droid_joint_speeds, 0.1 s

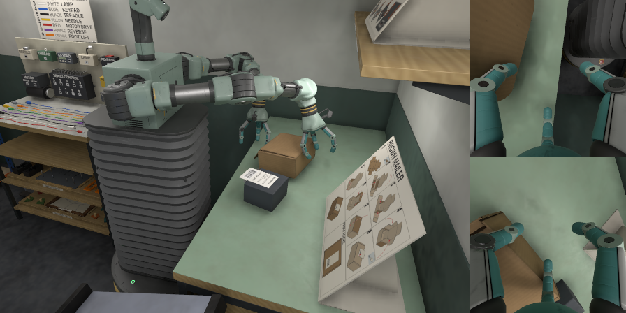R joints 97 -17 -120 38 -106 83 -68, 667 79 91, 36 -13 -93, 14 -97 19, 87, tips 0 -51 146, 45 26 147, -44 26 147. L joints 85 55 -96 124 -116 82 -107, 399 194 44, -1 -26 -97, -88 -46 13, 112, tips 0 64 147, 53 -32 147, -56 -32 146. Torso joints 311. Base. Camera 571 -1003 645, -19 85 -49, 98 22 1

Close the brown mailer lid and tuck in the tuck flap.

[0.00, 0.00, 0.00, 0.01, 0.00, 0.00, 0.00, 0.38, 0.000, 0.000, 0.000, 0.000, 0.000, 0.000, 0.000, 0.000, 0.000, 0.05, -0.05, 0.03, -0.06, 0.05, 0.05, -0.04, 0.16, 0.000, 0.000, 0.000, 0.000, 0.000, 0.000, 0.000, 0.000, 0.000, 0.000, 0.000, 0.000, 0.00]
